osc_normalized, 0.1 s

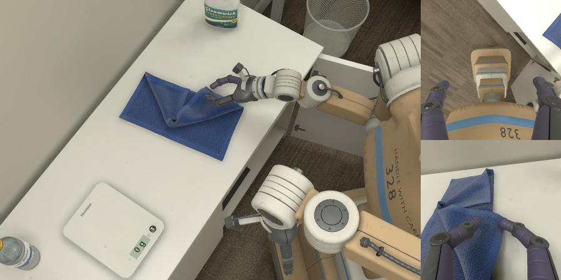R 398 -479 768, 77 -37 -52, -55 -80 -25, 28, tips 0 -23 146, 0 22 146. L 361 -7 1111, -7 0 -100, 0 -100 0, 126, tips 0 75 146, 0 -74 147. Camera 490 146 1996, -5 -37 -93, -98 20 -3

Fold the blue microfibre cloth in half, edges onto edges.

[-0.016, -0.007, 0.019, 0.086, -0.029, 0.039, 0.55, 0.000, 0.000, 0.000, 0.000, 0.000, 0.000, -0.001, -0.002, 0.000, 0.000, 0.000, 0.000, -1.00, 0.000, 0.000, 0.000, 0.000, 0.000, 0.000]
